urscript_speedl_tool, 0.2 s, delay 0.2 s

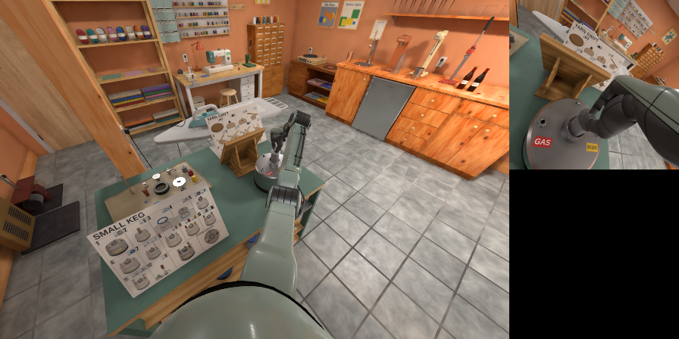R 113 567 748, -1 100 4, -35 -4 93, 3, tips 20 41 148, 21 71 150, 8 54 75, -14 51 67. Base. Head -12 44. Camera 819, 0 69 72, 100 0 0

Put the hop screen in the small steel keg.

speedl(in_tool([-0.003, -0.006, 0.113, 0.00, 0.00, 0.00]), a=5)
rq_move(255)
set_thumb([0.000, 0.000, 0.000])
set_index([0.000, 0.000, 0.000])
set_middle([0.000, 0.000, 0.000])
set_ring([0.000, 0.000, 0.000])
set_base([0.000, 0.000, 0.00])
set_head([0.00, 0.00])
